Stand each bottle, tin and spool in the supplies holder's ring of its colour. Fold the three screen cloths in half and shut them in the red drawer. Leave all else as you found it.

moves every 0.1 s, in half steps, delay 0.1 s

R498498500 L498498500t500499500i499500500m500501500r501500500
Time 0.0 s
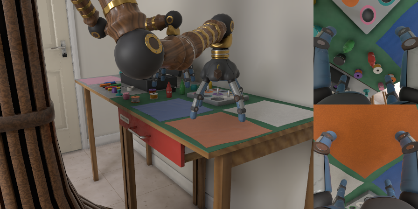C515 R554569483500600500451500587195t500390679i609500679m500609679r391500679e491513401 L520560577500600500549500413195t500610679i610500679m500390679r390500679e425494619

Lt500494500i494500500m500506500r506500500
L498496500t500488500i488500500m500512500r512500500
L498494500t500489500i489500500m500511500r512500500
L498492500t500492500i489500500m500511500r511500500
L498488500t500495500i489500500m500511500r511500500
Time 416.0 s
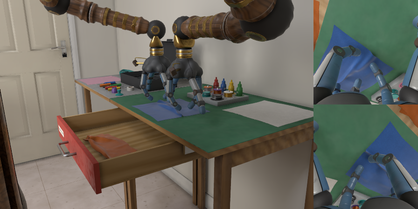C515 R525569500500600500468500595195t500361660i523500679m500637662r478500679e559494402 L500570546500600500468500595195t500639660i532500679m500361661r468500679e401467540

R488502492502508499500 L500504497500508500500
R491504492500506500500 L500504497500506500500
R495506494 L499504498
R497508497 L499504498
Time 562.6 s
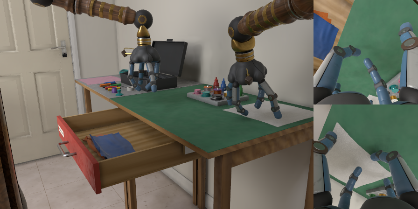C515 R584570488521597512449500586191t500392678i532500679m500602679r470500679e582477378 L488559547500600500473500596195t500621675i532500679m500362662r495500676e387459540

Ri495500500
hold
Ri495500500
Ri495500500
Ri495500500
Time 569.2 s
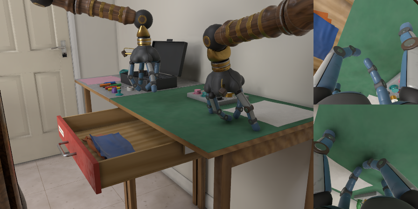C515 R562575476521597513449499586195t500387678i501500672m490603680r470500679e582485371 L488559547500600500473500596195t500621675i532500679m500362662r495500676e387459540

R473504483
R474504485
R474504485
R474504485
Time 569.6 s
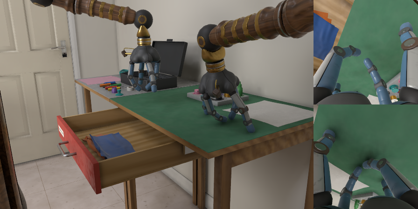C515 R557575474521597513449499586195t500387678i501500672m490603680r470500679e582486370 L488559547500600500473500596195t500621675i532500679m500362662r495500676e387459540

R474504485
R474504485
R473504483
R473504483
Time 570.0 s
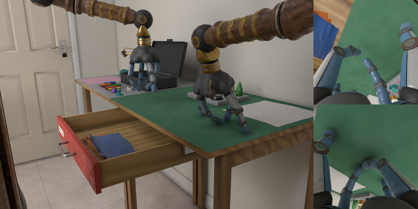C515 R553575472521597513449499586195t500387678i501500672m490603680r470500679e581488369 L488559547500600500473500596195t500621675i532500679m500362662r495500676e387459540

R476504483
R474504485
R474504485
R477504485
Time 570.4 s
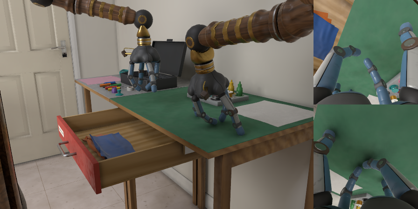C515 R547575469521597513449499586195t500387678i501500672m490603680r470500679e581489369 L488559547500600500473500596195t500621675i532500679m500362662r495500676e387459540

R477504485
R479504487
R481504487
R481504487
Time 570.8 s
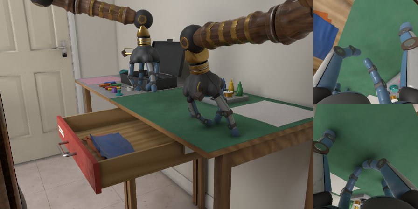C515 R543575467521597513449499586195t500387678i501500672m490603680r470500679e580490368 L488559547500600500473500596195t500621675i532500679m500362662r495500676e387459540

R483504488
R485504491
R488504492
R489504493
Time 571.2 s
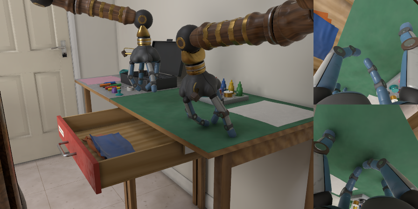C515 R540575465521597513449499586195t500387678i501500672m490603680r470500679e580491368 L488559547500600500473500596195t500621675i532500679m500362662r495500676e387459540

R492504494
R492504494
hold
hold
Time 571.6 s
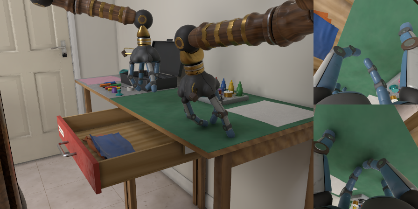C515 R539575465521597513449499586195t500387678i501500672m490603680r470500679e580491368 L488559547500600500473500596195t500621675i532500679m500362662r495500676e387459540

hold
R497496497
R496492495
R497486497t500505500m508501499
R500480497m508501499
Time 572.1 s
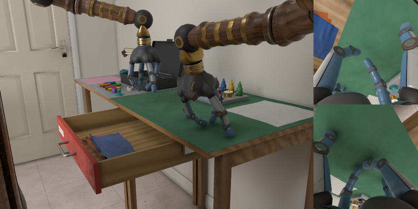C515 R539575465521597513449499586195t500388678i501500672m492602680r470500679e580491368 L488559547500600500473500596195t500621675i532500679m500362662r495500676e387459540

R500478497t500502500m506500499
hold
hold
R500498497t500498500i504500503m500501501r503500500
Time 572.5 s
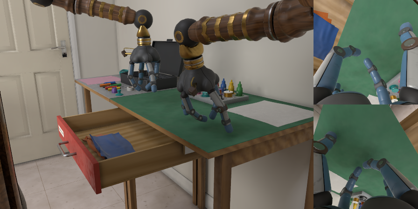C515 R539571464521597514449499586191t500392678i501500672m500602679r470500679e581490368 L488559547500600500473500596195t500621675i532500679m500362662r495500676e387459540

Rt500485493i505500501m500512496
Rt500482491i505500501m500512496r502500500
Rt500482491i505500501m500512495
Rt500483489i505500501m500512495
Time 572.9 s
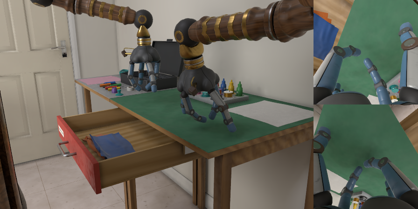C515 R539571464521597513449499586195t500376671i506500673m500612676r473500679e581490368 L488559547500600500473500596195t500621675i532500679m500362662r495500676e387459540

Rt500486490i505500501m500512494
Rt500488492i505500501m500512494
Rt500494496i506500501m500511493
Rt500495496i506500501m500511493
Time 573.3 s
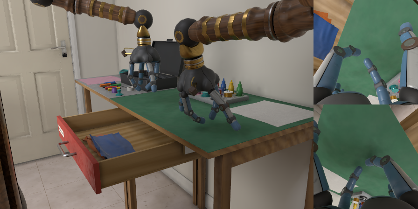C515 R539571464521597513449499586195t500357660i512500675m500626669r473500679e581490368 L488559547500600500473500596195t500621675i532500679m500362662r495500676e387459540

Rt500495496i507500502m500508495
Ri508500503m500505497
Ri508500503
Rt500501500i508500502
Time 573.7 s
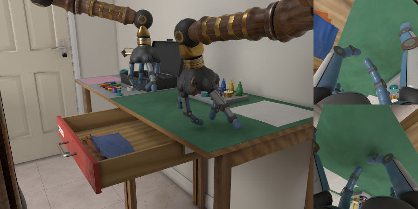C515 R539571464521597513449499586195t500352655i520500677m500636664r473500679e581490368 L488559547500600500473500596195t500621675i532500679m500362662r495500676e387459540

R503498500
R507498502
R515496506t500499500
R523494509t500498499
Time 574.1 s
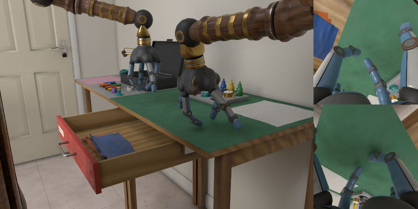C515 R540571465520597513449499586195t500354656i527500679m500636663r473500679e581490368 L488559547500600500473500596195t500621675i532500679m500362662r495500676e387459540

R529494513
R534492516500500503500t500501501
R539490519497502505500
R543490521497502505500
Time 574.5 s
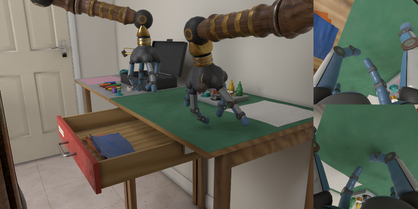C515 R547570469519597512449499586195t500352656i527500679m500636663r473500679e582488368 L488559547500600500473500596195t500621675i532500679m500362662r495500676e387459540

R543492521498500507500e503484510
R543492521496500508500
R545490523495500507500
R545492523497502505500
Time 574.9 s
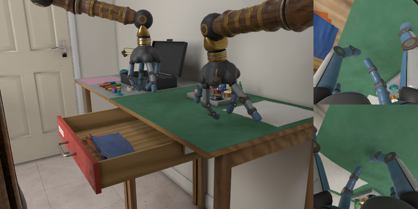C515 R557568474514599509450499586195t500353656i527500679m500636663r473500679e582485369 L488559547500600500473500596195t500621675i532500679m500362662r495500676e387459540

R546494522498502507500
R546496522496500508500
R546498522495500507500
R545500523497502505500e493488529
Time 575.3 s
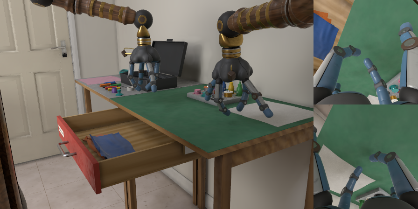C515 R565568478509599506450499587195t500353656i527500679m500636663r473500679e582484373 L488559547500600500473500596195t500621675i532500679m500362662r495500676e387459540

R545502523497502505500
R546500522497502505500
R545500523497500505500
R545500520497500505500
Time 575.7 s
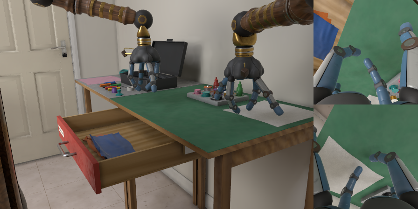C515 R577568484503600502451500587195t500353656i527500679m500636663r473500679e580482378 L488559548500600500473500596195t500621675i532500679m500362662r495500676e387459540

R543500521498502504500
R543502521
R539504519e484492534
R534508516502500499500e484492534
